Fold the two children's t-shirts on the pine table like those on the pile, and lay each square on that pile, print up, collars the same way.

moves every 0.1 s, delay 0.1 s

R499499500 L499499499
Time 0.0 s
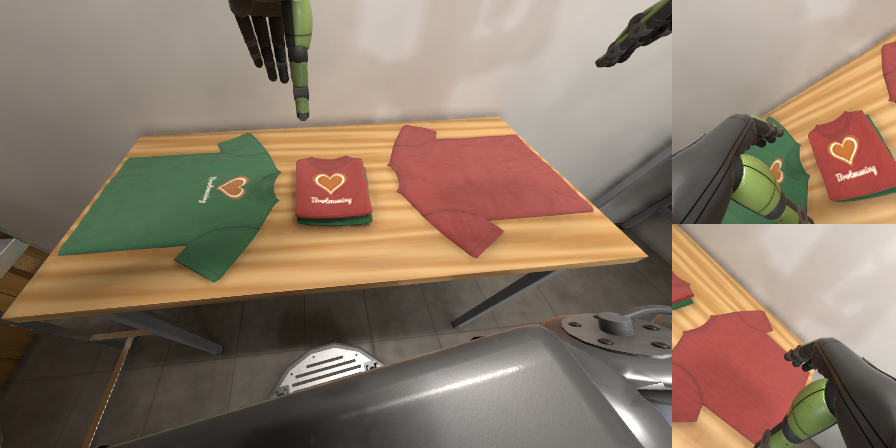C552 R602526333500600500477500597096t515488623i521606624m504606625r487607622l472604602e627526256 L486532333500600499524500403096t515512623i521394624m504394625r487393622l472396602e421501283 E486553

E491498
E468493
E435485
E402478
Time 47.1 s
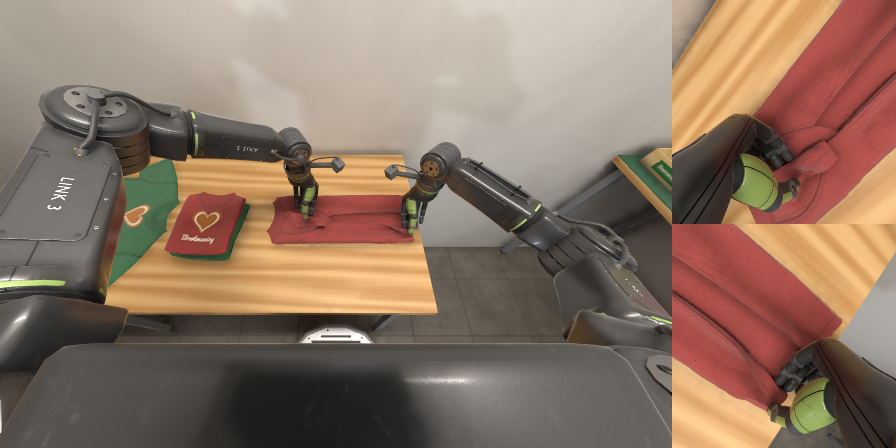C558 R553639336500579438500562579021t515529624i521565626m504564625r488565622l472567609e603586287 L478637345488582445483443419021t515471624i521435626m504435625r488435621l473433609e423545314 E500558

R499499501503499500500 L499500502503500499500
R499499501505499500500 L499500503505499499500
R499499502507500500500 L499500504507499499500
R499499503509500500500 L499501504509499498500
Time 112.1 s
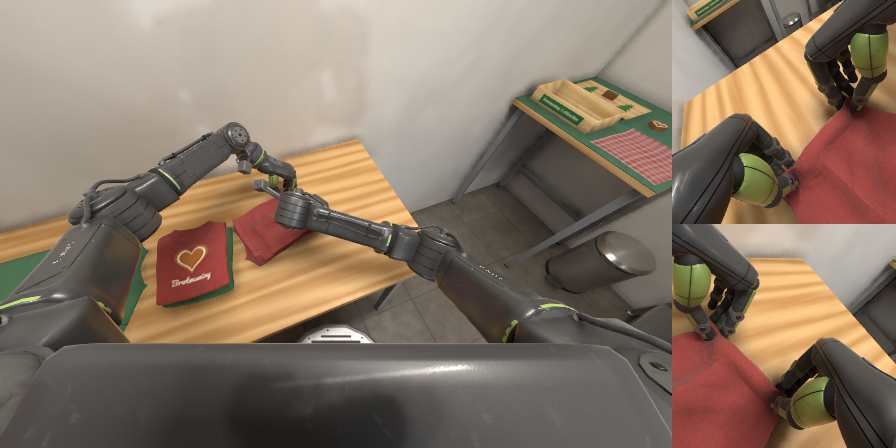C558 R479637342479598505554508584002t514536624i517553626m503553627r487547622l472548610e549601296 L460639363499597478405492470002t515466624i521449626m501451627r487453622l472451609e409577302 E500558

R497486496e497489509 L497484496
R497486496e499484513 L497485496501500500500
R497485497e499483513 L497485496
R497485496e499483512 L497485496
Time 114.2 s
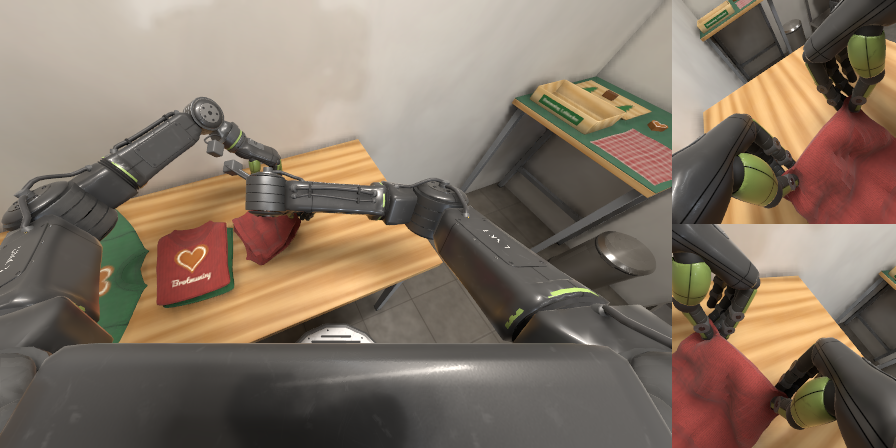C558 R472618336480598505554506584002t514536624i517553626m503553627r487547622l472548610e542577310 L452619358500598480405494470002t515466624i521449626m502451627r487453622l472451609e395569296 E500558

R493478494501500499500e489475507 L493477494501501499500
R495479495e490476506 L494479495
R496479496500500499500e493473506 L496478496501500499500
R498479497501500499500e494474505 L498478497
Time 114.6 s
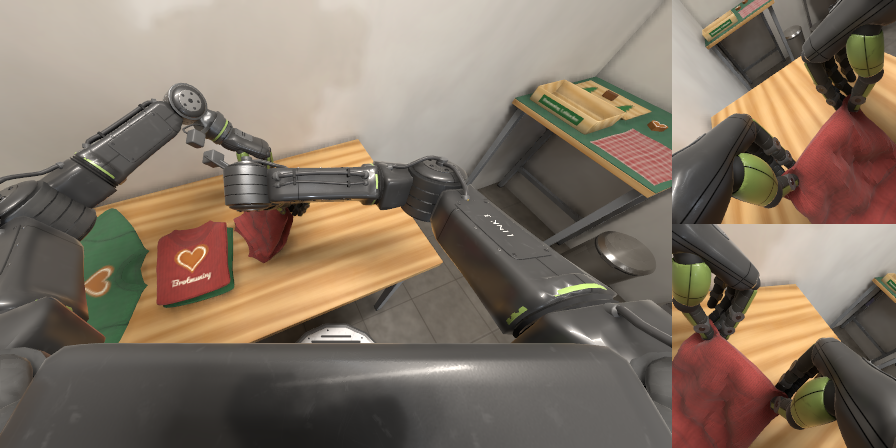C558 R469609335482598507554504584002t514536624i517553626m503553627r487547622l472548610e539566313 L449610356501598481404495471002t515466624i521449626m502451627r487453622l472451609e392565294 E500558

R500478498e497472505 L499478498
R501478498500499499500e499474504 L500478499501499499500
R502478499500498499500e499474503 L500478498501498499500
R502479500501497499500e503471503 L500479498500497499500
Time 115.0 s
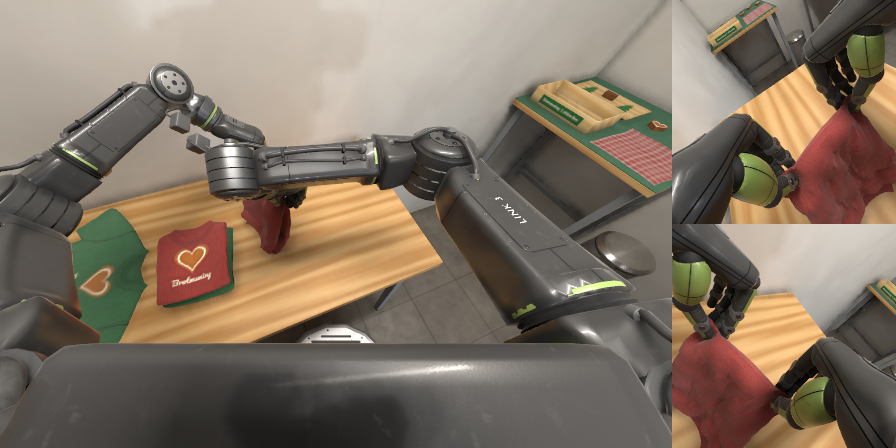C558 R468601334483598507554503584002t514536624i517553626m503553627r487547622l472548610e538558315 L449602356502598482404497471002t515466624i521449626m502451627r487453622l472451609e391563294 E500558

R503479501501496500500e505471503 L501478498500497500500
R504479501500496500500e505471501 L501479498501496500500
R505478502500495499500e506470500 L501478499501495499500
R506479503501494499500e507471499 L500479498500494499500
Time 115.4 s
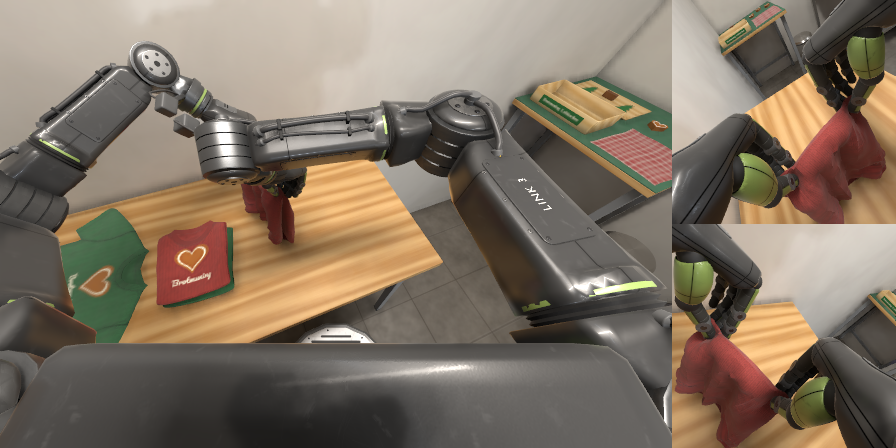C558 R469592335483598507549502587002t514536624i517553626m503553627r487547622l472548610e540545316 L448593356504599483406498466002t515466624i521449626m501450627r487453622l472451609e390559293 E500558

R506479504501494500500e511475499 L501478498500493500500
R507479504500494500500e512480499 L502478499501493500500
R508480505500493500500t504531486 L503480499501493500500
R508481506501493500500 L504481499501494500500
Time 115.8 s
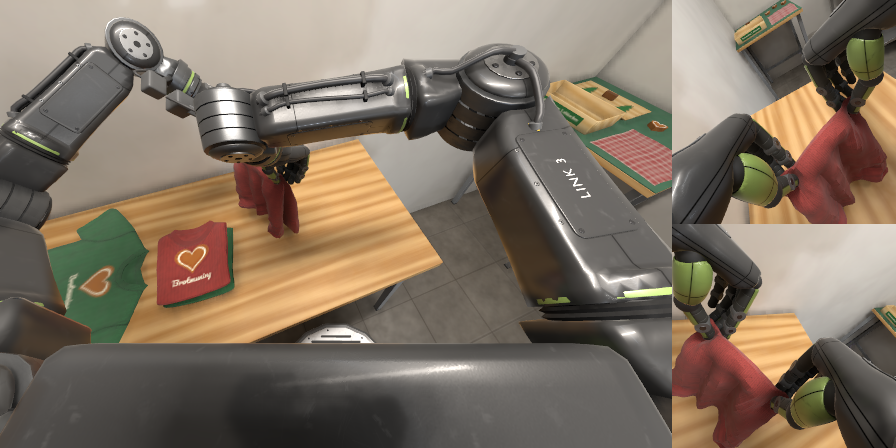C558 R471584337484598507541501591002t515536624i517553626m503553627r487547622l472548610e544534315 L449585355506599484410499457002t515466624i521449626m501450627r487453622l472451609e388556292 E500558

R508484505501494500500 L504484500500494500500
R507486503500495500500 L504486500500495500500
R506489503500496500500 L503489499500496500500
R504492502 L503492499
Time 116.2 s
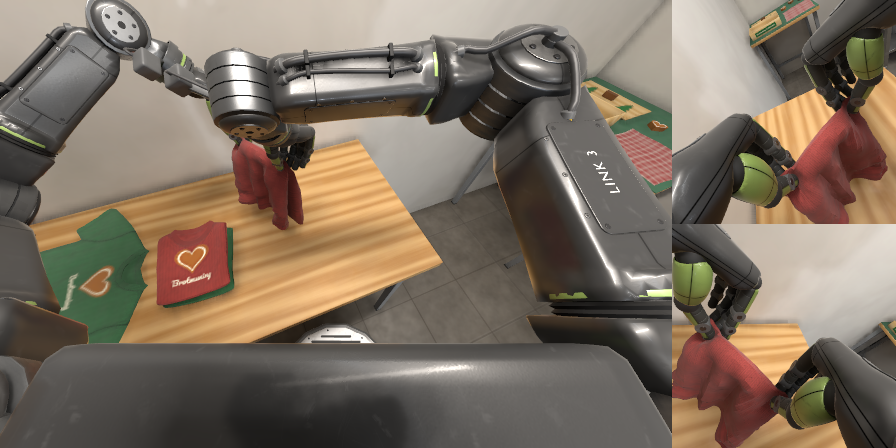C558 R473577339483598506533500594002t515536624i517553626m503552627r487547622l472548610e550531315 L450578356508599486414499449002t515466624i521449626m501450627r487453622l472451609e387554292 E500558

R503496500500499500500 L502496499500499500500
R502498499
L501499499
R501499499
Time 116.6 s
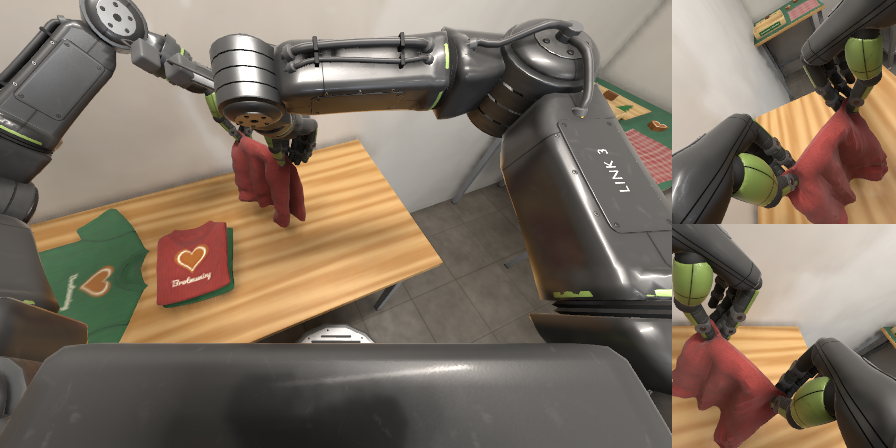C558 R474575340483598505531500595002t515536624i517553626m503552627r487547622l472548610e551530315 L450577356508599486415499447002t515466624i521449626m501450627r487453622l472451609e387553292 E500558

hold
hold
hold
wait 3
B499503504
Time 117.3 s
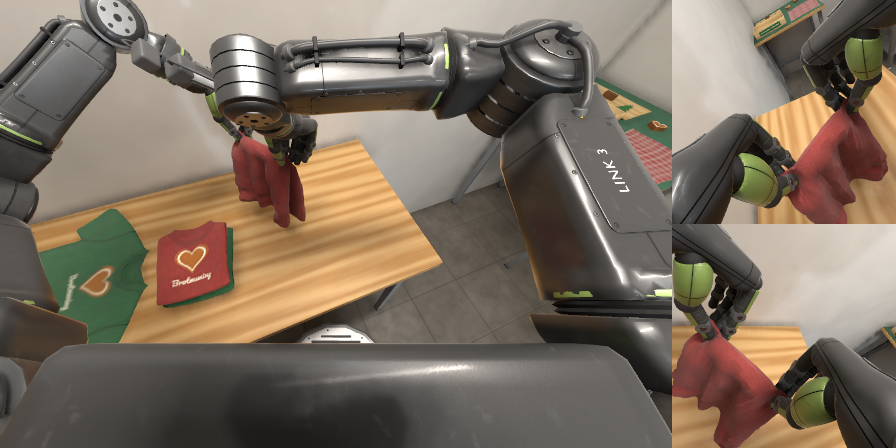C558 R474576340483598505531500595002t515536624i517553626m503552627r487547622l472548610e551530315 L450577356508599486415499447002t515466624i521449626m501450627r487453622l472451609e388553292 E500558

B495511516
B489523533
B483535549
B478543560
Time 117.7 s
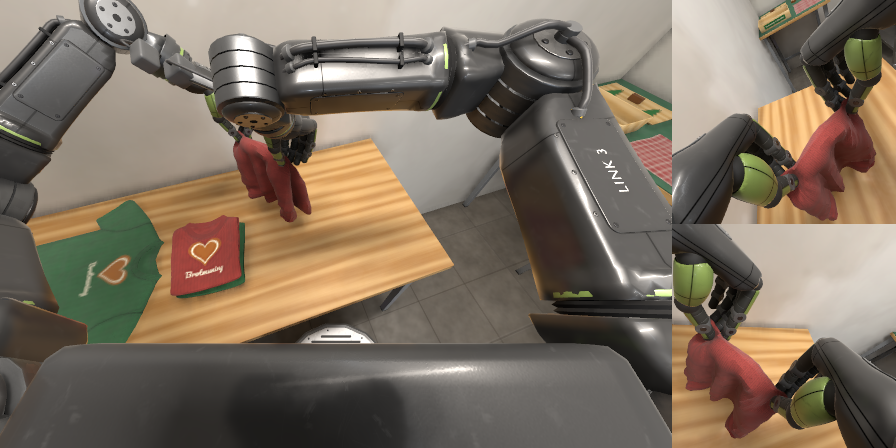C558 R473576339483598505531501595002t515536624i517553626m503552627r487547622l472548610e548530314 L449576355507599485415498447002t515466624i521449626m501450627r487453622l472451609e384553290 E500558

B475547566
B475548568
B477545564
B480538555
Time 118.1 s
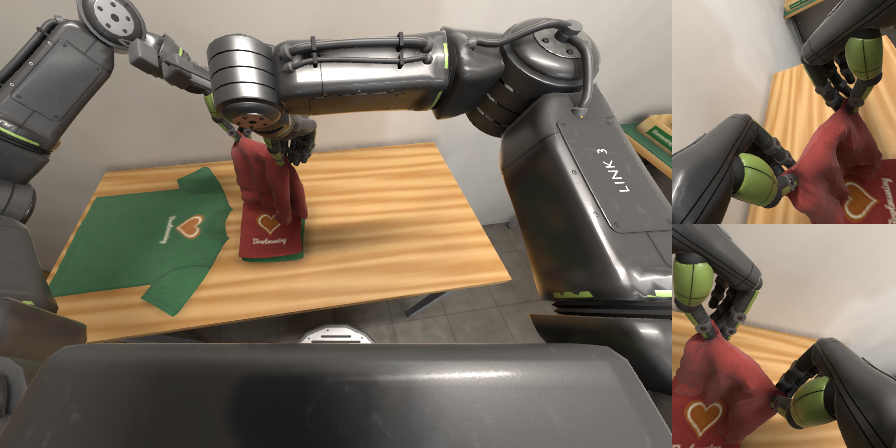C558 R474575339484599505530500595002t516536624i517554626m503552626r487547622l472548610e557530315 L450577356509599486415500447002t514466624i521449626m501450627r487453622l472451609e393553295 E500558

B485528541
B491517526
hold
hold
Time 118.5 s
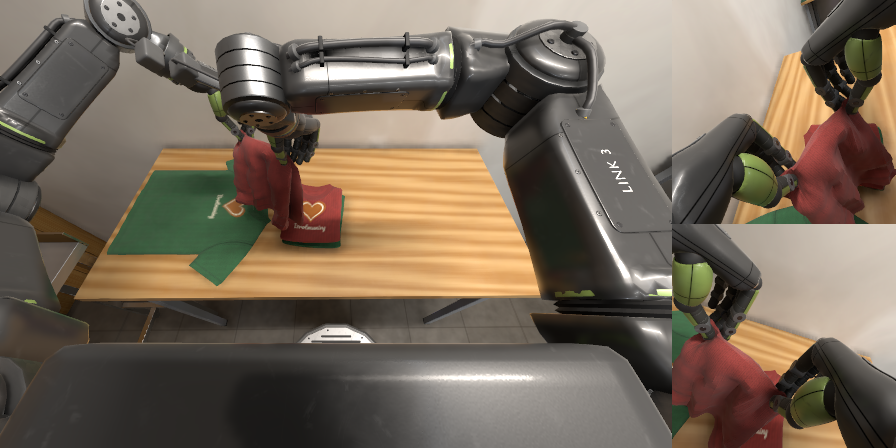C558 R476575341484599505531500595002t516537624i517554626m503552626r487547622l472548610e555531316 L452577357509599486415500447001t514466624i521449626m501450627r487453622l472451609e391553294 E500558

hold
hold
hold
hold
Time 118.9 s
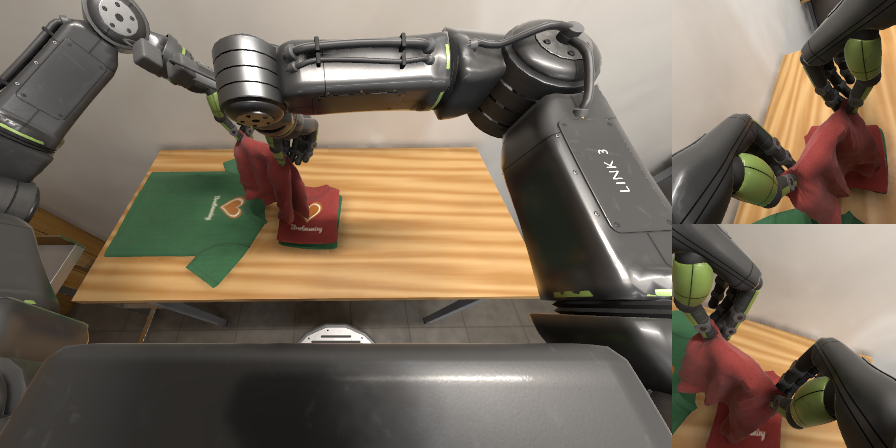C558 R474576340483598505531501595002t516537624i517554626m503552626r487547622l472548610e551531315 L450577356508599485415499447001t514466624i521449626m501450627r487453622l472451609e387553292 E500558

hold
hold
hold
R502499499 L502499499
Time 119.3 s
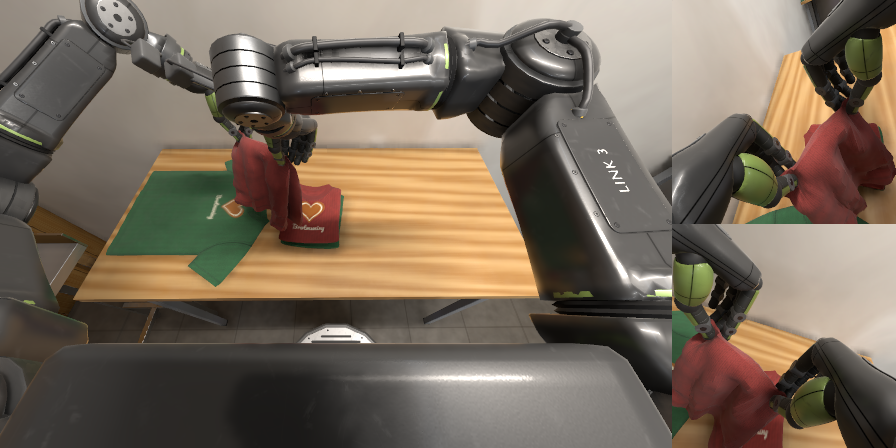C558 R475575340483598505531500595002t516537624i517554626m503552626r487547622l472548610e552530315 L450577356508599486415499447001t514466624i521449626m501450627r487453622l472451609e388553292 E500558

hold
R500498499 L500498499
R503499502500498500500 L501498501500498500500
R506499506500497500500 L504499503500497500500
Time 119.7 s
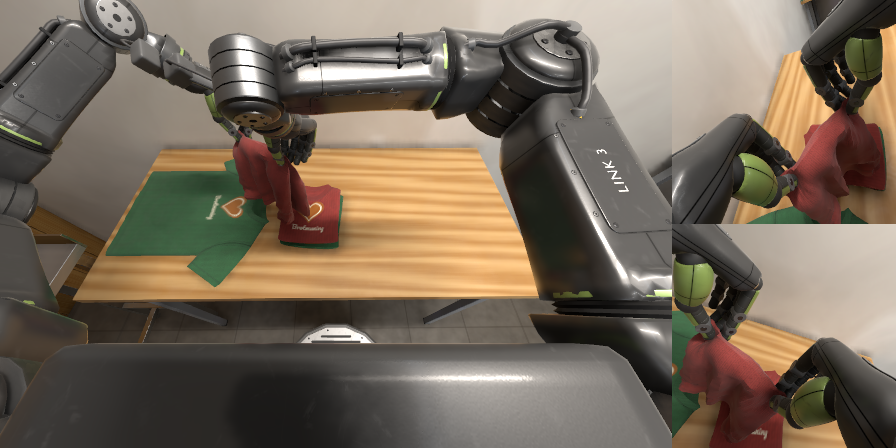C558 R474575340483599505530500595002t516537624i517554626m503552626r487547622l472548610e551530315 L450577356508599486415499447001t514466624i521449626m501450627r487453622l472451609e388553292 E500558

R508499509500496500500 L506499505500496500500
R510499512500494500500 L507499507500494500500
R511500515500493501500 L507499509500493500500
R512500517501492501500 L508499510501492500500
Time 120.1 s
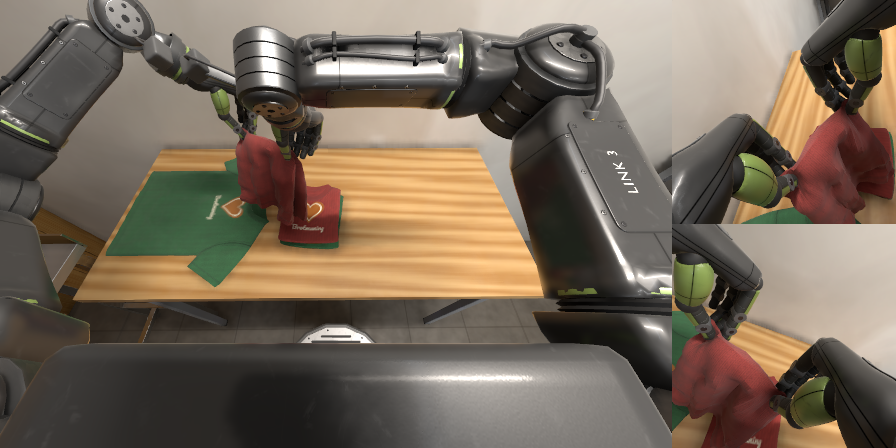C558 R477576345483599503523500597002t516537624i517554626m503552626r487547622l472548610e555531315 L452577359509599486419499441001t514466624i521449626m501450627r487453622l472451609e389553293 E500558

R512499519501492500500 L508499511501492500500
R512499519500492500500 L508499510500492500500
R512499518500492500500 L508499510500491500500
R512500518500492500500 L509499510501491500500
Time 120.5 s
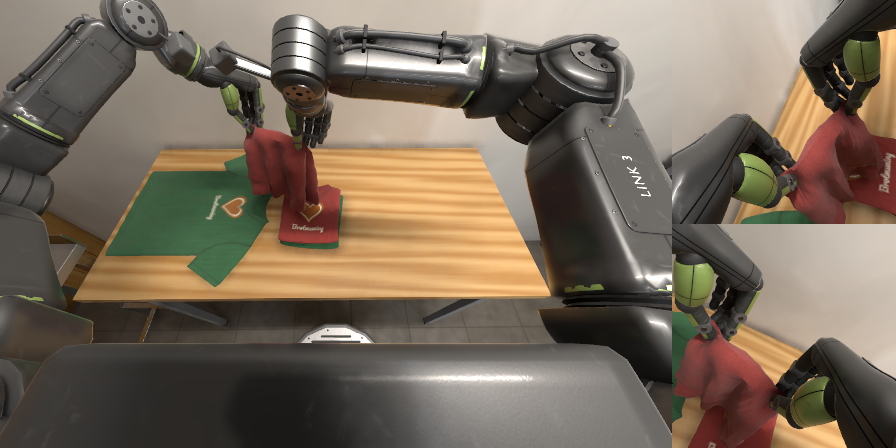C558 R482576354483599501510500600001t516537624i517554626m503552626r487547622l472548610e564534315 L455577365511599488428499430001t514466624i521449626m501450627r487453622l472451609e391552296 E500558

R512500518500492501500e512503499 L509499510501492500500
R512499518501492501500 L509499510500492500500
R512499519501492500500 L509499510500492500500
R511500519500492500500 L509499510500491500500m504512493
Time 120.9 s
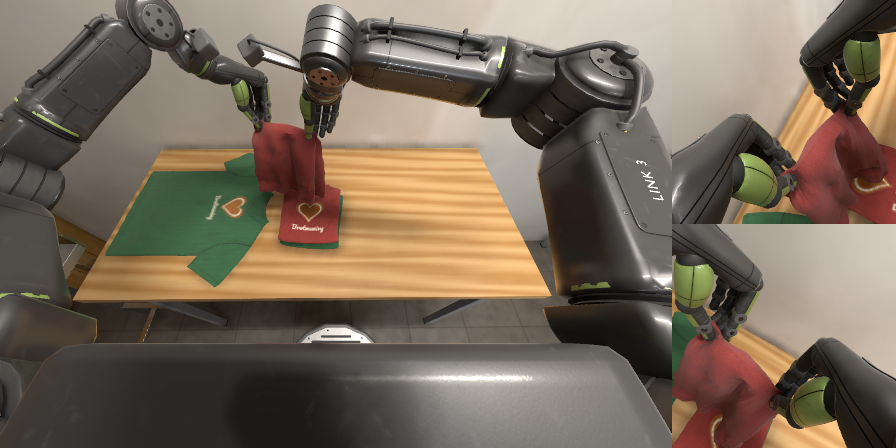C558 R486576362483598500499500600001t517537624i517554626m503552626r487547622l472548610e569535315 L458577369513599489436500423001t513466624i521449626m501450627r487453622l472451609e393552298 E500558

R510499518500491501500 L510500510500491501500
R511499519501492501500 L509500510500492501500
R512499519501492500500 L510499510501492500500
R511500518500492500500 L510499510501492500500
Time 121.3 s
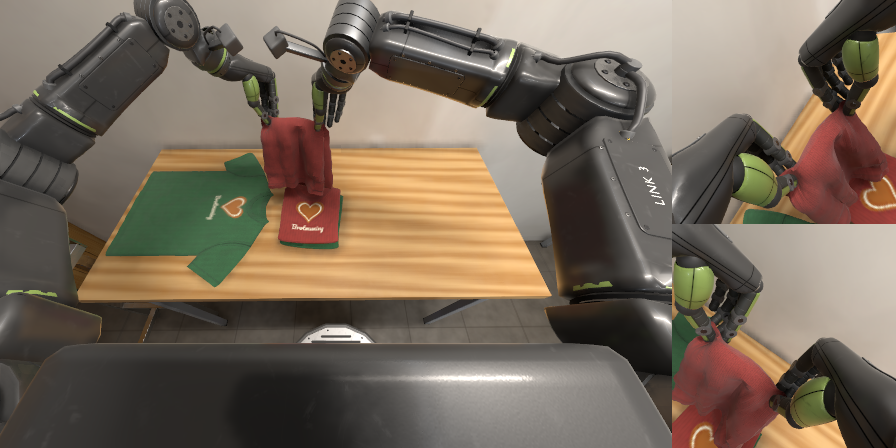C558 R491577371483599497485500599001t517537624i517554626m503551626r487547622l472548610e573538314 L462578375514599491448499415001t513466624i521449626m503449627r487453622l472451609e398551301 E500558

R510499518500492500500 L510499510500492500500
R510499517500492501500 L509499509500492500500
R508499514501493501500 L508499507501493500500
R507499511501495500500 L506499505501495500500
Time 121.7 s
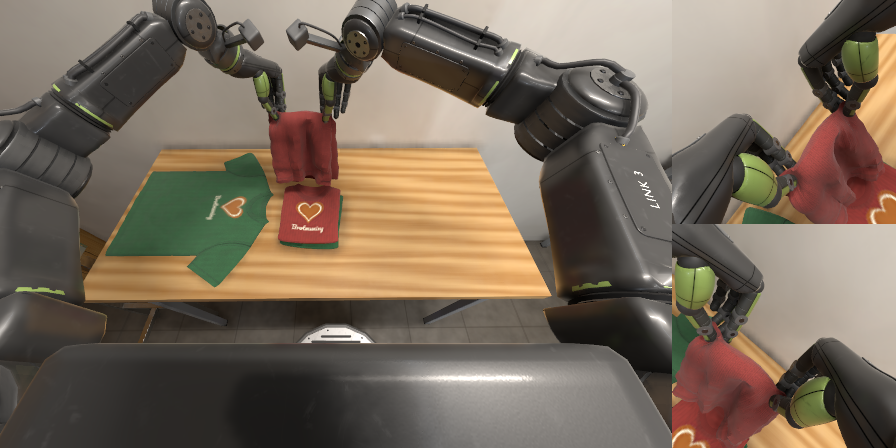C558 R495577379483598495473500596001t517537624i517554626m503551626r487547622l472548610e573541314 L466578379515599493458500409001t513466624i521449626m503449627r487453622l472451609e402550304 E500558

R505499508500497500500 L505498503500496500500
R503499504500498500500 L503498502
L502499500500499500500
R501499499
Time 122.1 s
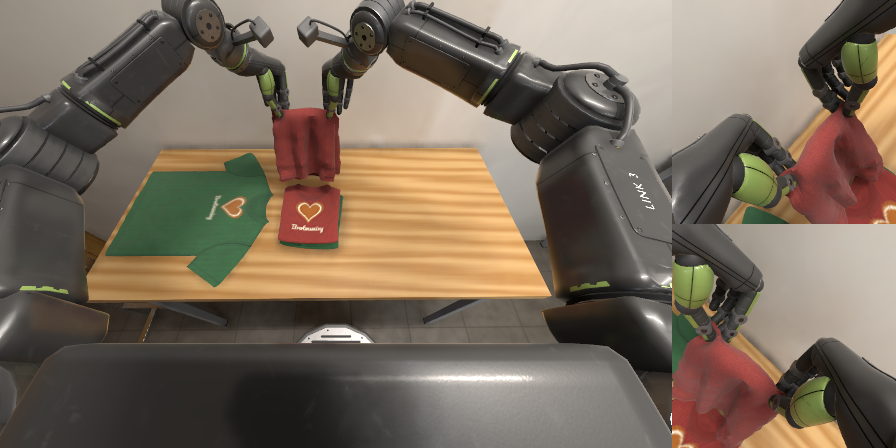C558 R496577381484598495470500595001t517537624i517554626m503551626r487547622l472548610e573541315 L467578381515599493461500408001t513466624i521449626m503449627r487453622l472451609e403550305 E500558

hold
hold
hold
hold
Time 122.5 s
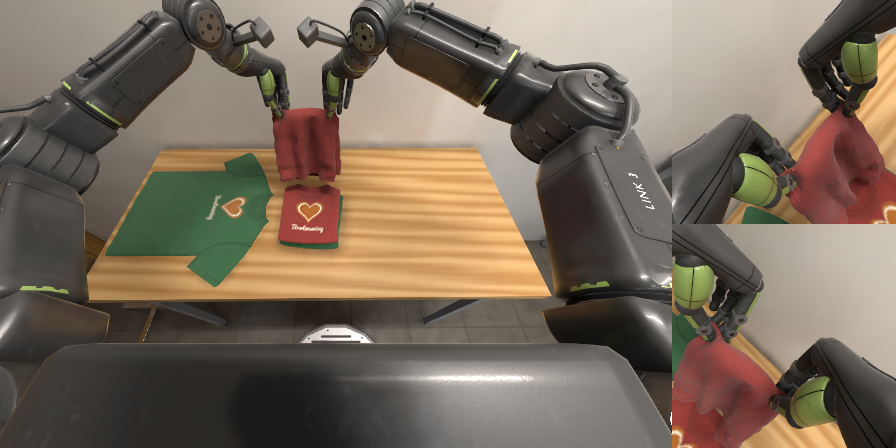C558 R496577382484599495470500595001t517537624i517554626m503551626r487547622l472548610e573541315 L467578381515599493461500408001t513466624i521449626m503449627r487453622l472451609e403550305 E500558

R500499498
hold
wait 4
R501498501502500500500 L500499501502500500500
R501499503504500500500 L499499503504500500500
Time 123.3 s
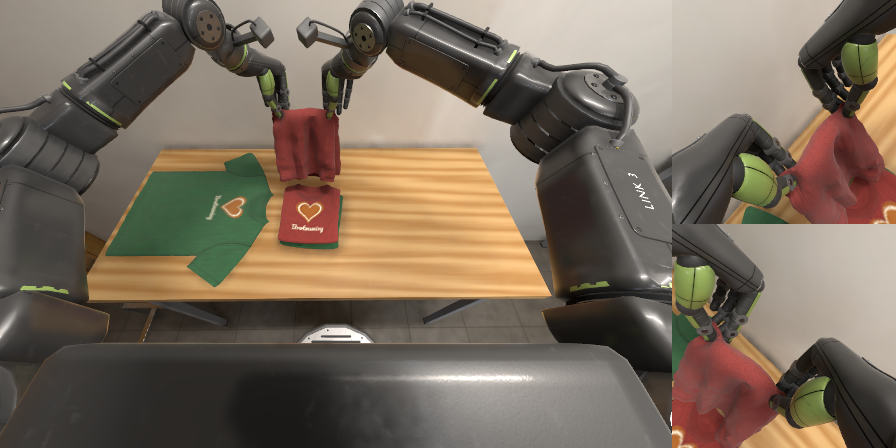C558 R496577382484599495470500595001t517537624i517554626m503551626r487547622l472548610e572542315 L467578381515599493461500408001t513466624i521449626m503449627r487453622l472451609e403550305 E500558

R501500506506500501500e501500500 L498500506506500500500e498500499
R500501508508500501500 L497500508508499500500
R500501509510500500500 L497501509510499501500
R500504508510500500500 L497504509510500501500
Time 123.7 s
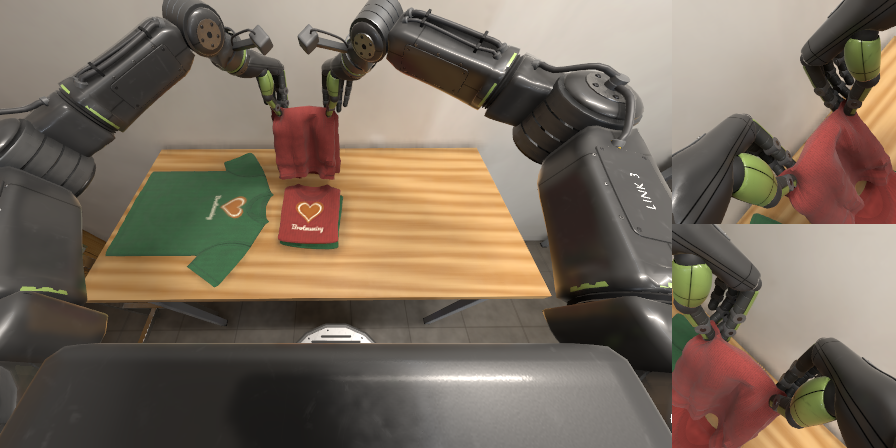C558 R496577385483598505470490595001t517537624i517554626m503551626r487547622l472548610e574542314 L466579385515599503462509408001t513466624i521449626m503449627r487453622l472451609e401551304 E500558

R500505507510500501500 L497505508510500500500
R500506506510500501500 L498505506510500500500
R500506504509500500500 L498506504509500500500
R501507501508500500500 L498507501509500500500
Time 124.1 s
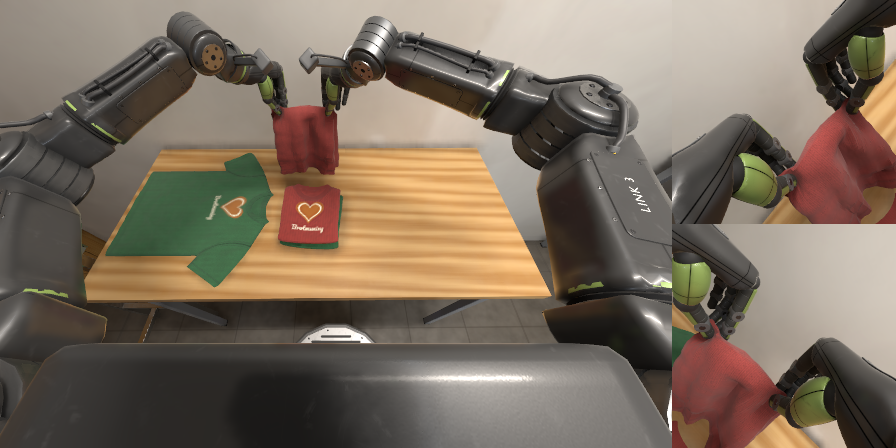C558 R495580389483597519470476592000t517537624i517554626m503551626r487547622l472548610e575545314 L465581389514597518461522410001t513465624i521449626m503449627r487453622l472451609e399554302 E500558

R501509499508500500500 L498509499508499500500
R502510498508500501500 L500510498508499500500
R501513497508500501500 L500512498508500501500
R501515497507500500500e504512498 L500515498507500501500
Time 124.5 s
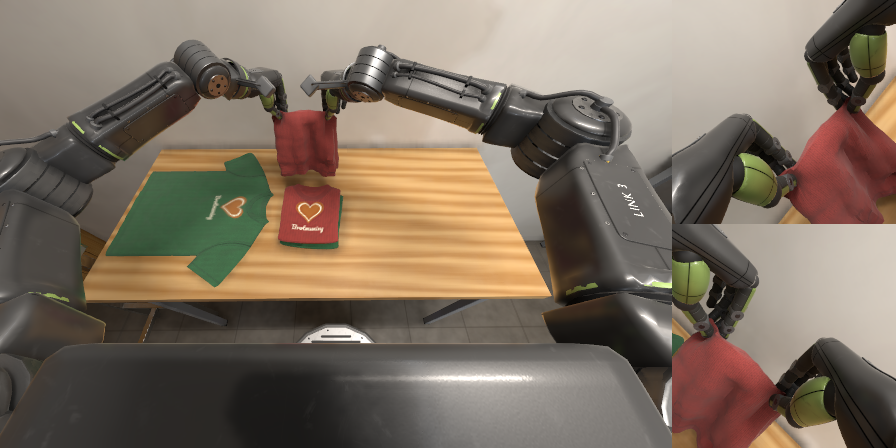C558 R495584390482594530470465589000t517538624i517554626m503551626r487547622l472548610e578550314 L464586390514595529462533413001t513465624i521449626m503449628r487453622l472451609e396559299 E500558

R501516498506500500500e503512498 L500516498506500500500
R501515498505500501500e501514499 L500515498505500500500
R501514498504500500500 L500512498504500500500
R501507498503500500500 L501507498503500500500
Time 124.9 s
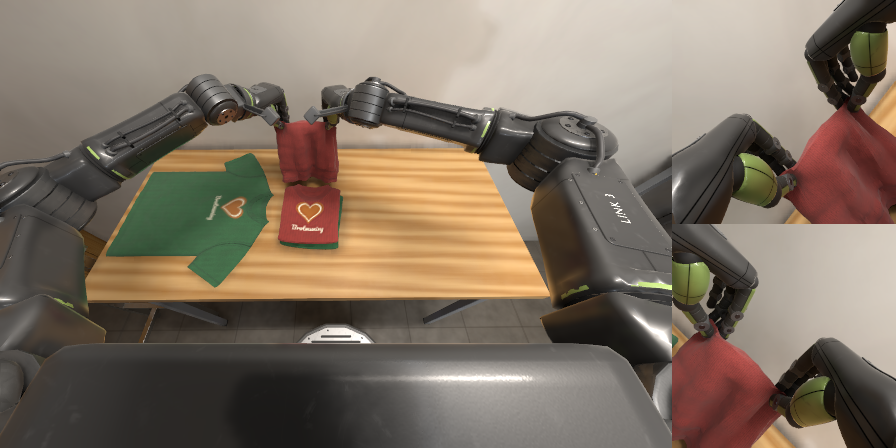C558 R495592390482591538470458586000t517538624i517555626m503551626r487547622l472548610e579555313 L464593390514592537461539417001t513465624i521449626m503449628r487453622l472451609e394564296 E500558

R501503498 L501503499
hold
hold
hold
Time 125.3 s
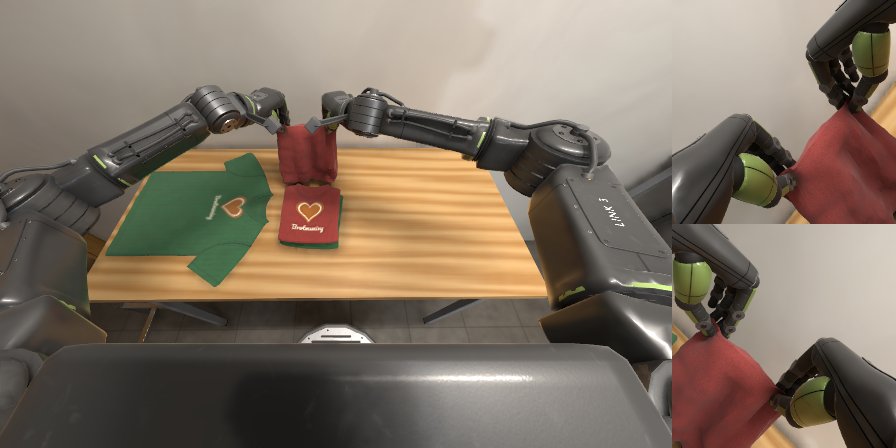C558 R495593390482590540470456585000t517538624i517555626m503551626r487547622l472548610e579557313 L464594390514591539461541417001t513465624i521449626m503449628r487453622l472451609e394565296 E500558

hold
R501498499
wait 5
R501500496 L501499495
R501501492501500500500 L501500491501499500500
